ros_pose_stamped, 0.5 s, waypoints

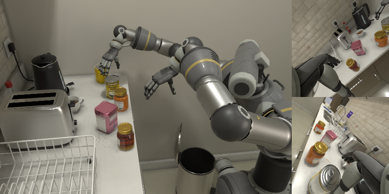R 774 -404 1049, 6 9 -99, 57 81 11, 81, tips 13 -16 100, 18 95 101, 3 96 102, -10 96 99, -24 94 82. L 600 -7 1154, 0 0 -100, -100 0 0, 81, tips 13 10 103, 18 -89 104, 3 -90 105, -11 -90 102, -24 -88 86. Camera 756 782 1663, -11 -83 -55, -99 13 0
right_pose: {position: {x: 0.7741, y: -0.4036, z: 1.0491}, orientation: {x: 0.302, y: 0.952, z: 0.051, w: 0.018}}
right_gripper: {position: 0.0806}
right_thumb: {thumb_x: 0.0126, thumb_y: -0.0164, thumb_z: 0.0997}
right_index: {index_x: 0.0175, index_y: 0.0954, index_z: 0.1005}
right_middle: {middle_x: 0.0033, middle_y: 0.0958, middle_z: 0.1018}
right_ring: {ring_x: -0.0105, ring_y: 0.0960, ring_z: 0.0991}
right_little: {little_x: -0.0237, little_y: 0.0936, little_z: 0.0818}
left_pose: {position: {x: 0.5999, y: -0.0067, z: 1.1536}, orientation: {x: 0.707, y: -0.707, z: 0.000, w: 0.000}}
left_gripper: {position: 0.0806}
left_thumb: {thumb_x: 0.0126, thumb_y: 0.0103, thumb_z: 0.1033}
left_index: {index_x: 0.0177, index_y: -0.0890, index_z: 0.1043}
left_middle: {middle_x: 0.0034, middle_y: -0.0895, middle_z: 0.1053}
left_ring: {ring_x: -0.0105, ring_y: -0.0901, ring_z: 0.1021}
left_little: {little_x: -0.0236, little_y: -0.0879, little_z: 0.0857}

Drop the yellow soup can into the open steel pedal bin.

right_pose: {position: {x: 0.7776, y: -0.4029, z: 0.9924}, orientation: {x: 0.303, y: 0.952, z: 0.050, w: 0.017}}
right_thumb: {thumb_x: 0.0126, thumb_y: -0.0124, thumb_z: 0.1027}
right_index: {index_x: 0.0175, index_y: 0.0890, index_z: 0.1041}
right_middle: {middle_x: 0.0033, middle_y: 0.0908, middle_z: 0.1048}
right_ring: {ring_x: -0.0105, ring_y: 0.0900, ring_z: 0.1021}
right_little: {little_x: -0.0237, little_y: 0.0856, little_z: 0.0868}
left_pose: {position: {x: 0.5998, y: -0.0065, z: 1.1537}, orientation: {x: 0.707, y: -0.707, z: 0.000, w: 0.000}}
